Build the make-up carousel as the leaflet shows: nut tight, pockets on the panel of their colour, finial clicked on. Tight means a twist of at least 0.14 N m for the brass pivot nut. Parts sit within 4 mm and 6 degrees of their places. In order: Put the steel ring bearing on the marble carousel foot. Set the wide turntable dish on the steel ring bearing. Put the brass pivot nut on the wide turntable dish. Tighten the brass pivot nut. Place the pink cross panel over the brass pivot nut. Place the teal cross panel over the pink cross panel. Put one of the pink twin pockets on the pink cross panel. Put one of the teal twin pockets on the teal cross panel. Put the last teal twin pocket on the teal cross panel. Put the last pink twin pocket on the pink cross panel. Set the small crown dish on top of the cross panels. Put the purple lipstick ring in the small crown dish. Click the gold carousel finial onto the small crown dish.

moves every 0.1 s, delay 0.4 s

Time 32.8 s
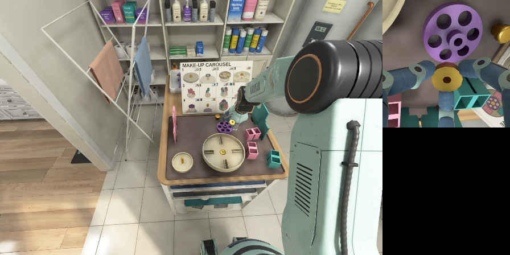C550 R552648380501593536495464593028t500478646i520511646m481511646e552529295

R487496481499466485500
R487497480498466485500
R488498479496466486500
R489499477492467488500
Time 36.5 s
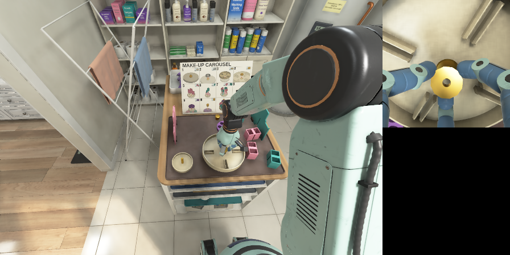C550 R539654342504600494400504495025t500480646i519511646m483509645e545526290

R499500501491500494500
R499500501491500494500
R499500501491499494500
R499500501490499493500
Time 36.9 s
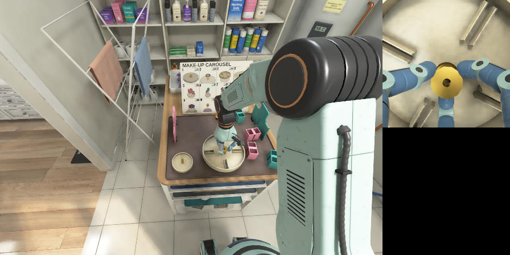C550 R539654342513597480401512493025t500480646i519511646m483510646e543531295

R500501500491500493500
R500501500492500494500
R500500500495499497500
hold
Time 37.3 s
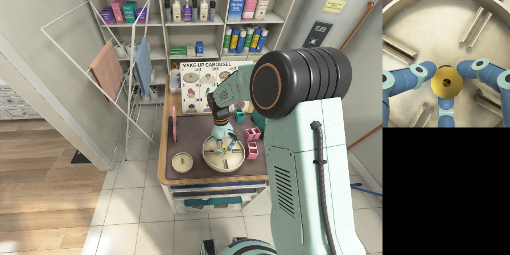C550 R539653342523591466403521490025t500480646i519511646m483510646e539537301

R500500500499500500500
hold
hold
R500502500501500500500
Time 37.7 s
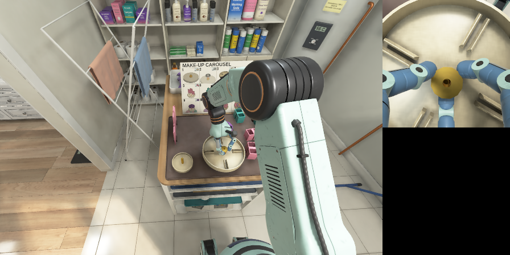C550 R539653342528587460404525487025t500480646i519511646m483510646e538541304

R500505500
R500507500
R500508500
R500507500
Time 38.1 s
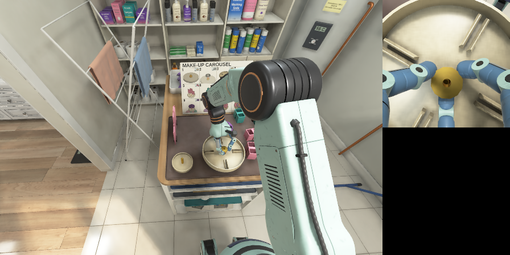C550 R539654342528587459404525487025t500480646i519511646m483510646e538541305

R501506500i493493496m501499500
R501504499t500504499i495498499m503498500
hold
R501503498
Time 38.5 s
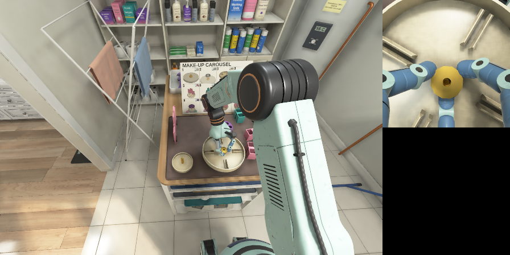C550 R539657342528587460404525488018t500482645i516508644m487508643e537543306

Ri497500499
R502502498i498499499
R502500498
R502498498i498500499
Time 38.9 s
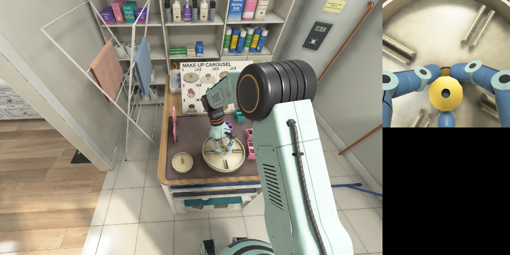C550 R538657343528587460404525488011t500485644i513506644m489507643e537543306

R501498498m501499500
Rt500502500i498500500m503497499
hold
Ri498499500
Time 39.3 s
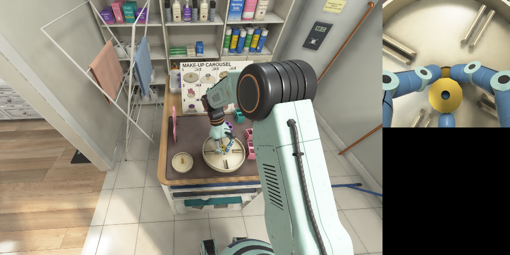C550 R539657342528587460404525488011t500486644i512506643m488507644e537543306

R501499498t500502499m505497498
R502498496497500498500t500503499i498499499
R504496493495500497500
R505498491494500497500
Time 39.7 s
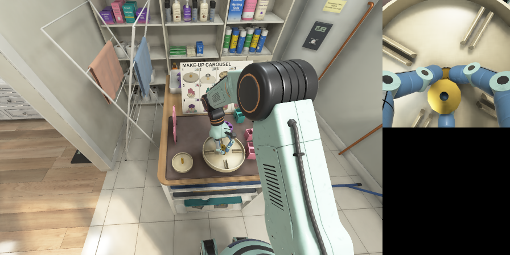C550 R539656342528587460404525488010t500487645i510506644m488507644e537543306

R505501490494500497500t500499500i500500501m507496497
R504501492496500498500
R502501495
hold
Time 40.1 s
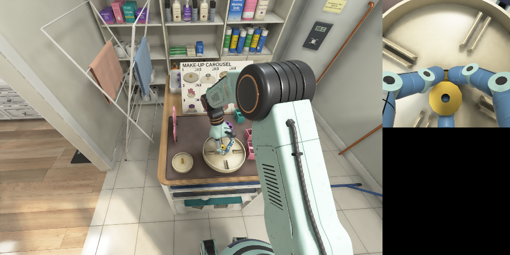C550 R540655340531584455405527486010t500490644i509505643m483509646e537544306

hold
R504501494
R505501490498500500500
R506501489
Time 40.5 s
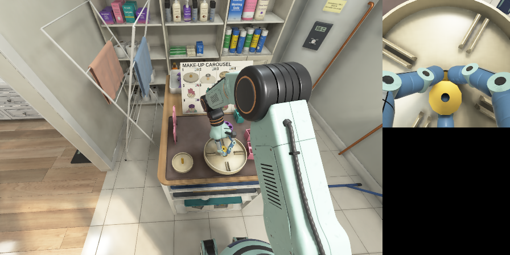C550 R540655339532582453405528485011t500488644i509505644m483508646e537544307

R506501489
hold
hold
hold
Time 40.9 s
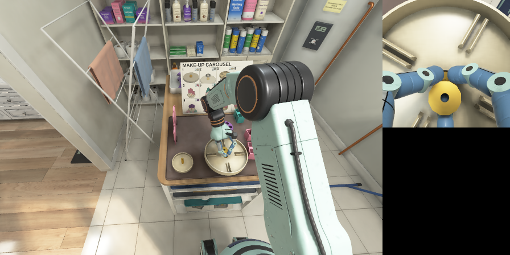C550 R541655337532582452405528485011t500488644i509505644m483508646e537543306

R500498499
R499496502501500500500
R500494502504502501500t500501500i499500499m509496497
R502493502506503503500t500502500i498499499m507496497
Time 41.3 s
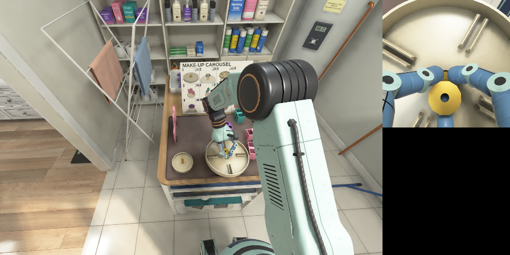C550 R542655336532582452405528485011t500488644i509505644m483508646e538543306

R505494504509505505500
R507495506513506506500t500502500i498499499m504498498
R509496508515507507500
R510498509515507507500m503498499
